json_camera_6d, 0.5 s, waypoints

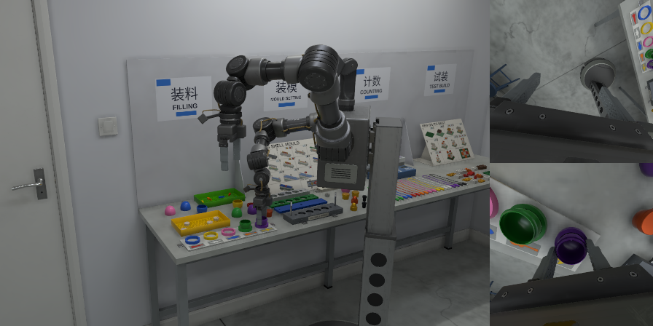R 78 261 2030, 0 96 28, 38 -26 89, 53. L -43 -6 1350, 1 96 28, 27 -27 92, 110. Base. Camera 1660, 0 -96 -28
{"right": {"position": [0.078, 0.261, 2.030], "rotation": [-0.926, -0.103, 0.362, 0.377, -0.258, 0.890], "gripper": 0.053}, "left": {"position": [-0.043, -0.006, 1.350], "rotation": [-0.962, -0.073, 0.265, 0.274, -0.272, 0.922], "gripper": 0.110}, "base": [0.000, 0.000, 0.000]}

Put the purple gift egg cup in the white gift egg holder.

{"right": {"position": [0.078, 0.262, 2.030], "rotation": [-0.926, -0.103, 0.362, 0.377, -0.257, 0.890], "gripper": 0.066}, "left": {"position": [-0.043, -0.005, 1.350], "rotation": [-0.961, -0.072, 0.265, 0.275, -0.272, 0.922], "gripper": 0.110}, "base": [0.000, 0.000, 0.000]}
